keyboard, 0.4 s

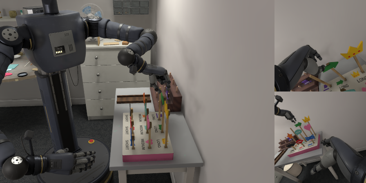R -231 593 642, 30 46 84, 95 -8 -29, 96, tips 15 -12 123, 21 106 124, 4 106 125, -13 107 122, -28 104 102. L 113 445 880, 33 94 1, -94 33 -4, 10, tips 15 -29 124, 16 -65 125, 6 -43 73, -10 -41 65, -21 -39 59. Base. Camera 719, 0 46 89, 100 1 0

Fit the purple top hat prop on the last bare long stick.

L> d14 r10 w73 j1 x7 thumb 0 -4 -1 index 0 5 -2 middle 0 0 -1 ring 0 0 -2 little 0 0 -1
